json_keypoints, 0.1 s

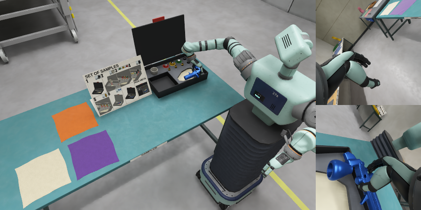R 54 -569 103, 9 5 -99, -40 92 1, 41, tips 13 13 104, 17 65 105, 4 68 105. L 358 270 304, 0 0 -100, -100 0 0, 50, tips 13 -8 105, 18 -71 105, 4 -71 105. Base. Camera 969 376 1180, -34 -57 -75, -85 52 0
{"right": {"points": [43.6, -575.0, 222.2, 66.3, -596.6, 102.5, 42.1, -540.9, 103.3], "thumb": [12.9, 12.9, 104.3], "index": [17.2, 64.6, 105.5], "middle": [4.4, 67.8, 105.1]}, "left": {"points": [357.6, 270.2, 424.0, 322.6, 270.3, 304.0, 392.5, 270.3, 304.1], "thumb": [12.8, -8.3, 104.8], "index": [17.6, -70.6, 105.4], "middle": [3.6, -71.0, 105.2]}, "base": [0.0, 0.0, 0.000]}

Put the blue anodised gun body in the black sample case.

{"right": {"points": [44.7, -599.2, 218.5, 64.3, -615.1, 99.0, 46.0, -572.8, 99.2], "thumb": [13.5, 34.2, 99.4], "index": [17.5, 51.4, 103.2], "middle": [3.9, 59.4, 103.7]}, "left": {"points": [357.9, 270.6, 423.9, 322.8, 270.7, 303.9, 392.7, 270.7, 303.8], "thumb": [13.0, -8.1, 104.8], "index": [17.6, -70.2, 105.3], "middle": [3.6, -70.8, 105.2]}}
